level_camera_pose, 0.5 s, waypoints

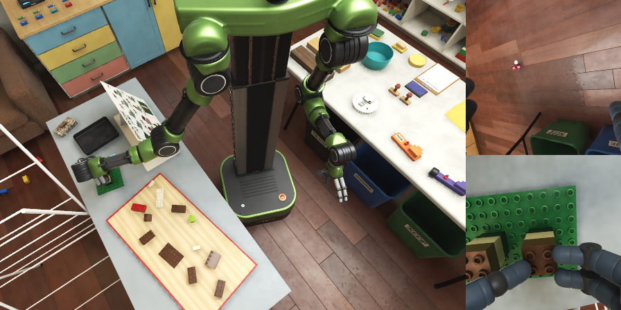R -657 1261 569, 0 100 2, 37 2 -93, 18, tips 0 -19 129, 12 16 131, -12 16 130. L 406 1234 481, 14 84 -53, -21 55 81, 126, tips 0 75 145, 12 -74 147, -12 -73 147. Base. Camera 2107, -3 88 47, 100 3 0
R336815392500600502537502407018t500500500i500500500m500500500 L601808370514584447479555581126t500500500i500500500m500500500 B500500500

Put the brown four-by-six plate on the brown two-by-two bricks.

R336813392500600502537502407048t500486501i500516501m500516501 L602808370514584447479555581126
